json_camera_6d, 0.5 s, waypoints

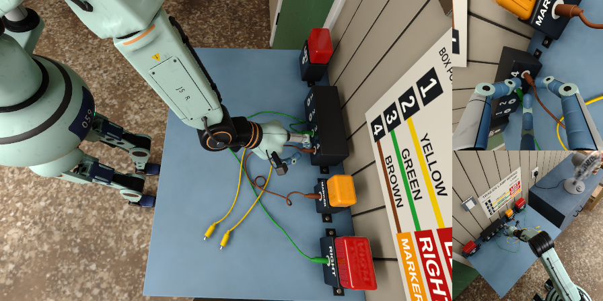R 186 -9 618, 83 15 54, -56 21 80, 27, tips 0 -21 147, 19 11 147, -19 11 147. Base. Camera 628, 0 -39 -92
{"arm": {"position": [0.186, -0.009, 0.618], "rotation": [-0.008, 0.967, -0.253, -0.557, 0.206, 0.805], "gripper": 0.027, "thumb": [0.000, -0.021, 0.147], "index": [0.019, 0.011, 0.147], "middle": [-0.019, 0.011, 0.147]}, "base": [0.000, 0.000, 0.000]}

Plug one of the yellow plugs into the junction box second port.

{"arm": {"position": [0.123, -0.030, 0.579], "rotation": [-0.445, 0.888, -0.118, -0.664, -0.238, 0.709], "gripper": 0.026, "thumb": [0.000, -0.021, 0.147], "index": [0.018, 0.010, 0.147], "middle": [-0.018, 0.011, 0.147]}, "base": [0.000, 0.000, 0.000]}
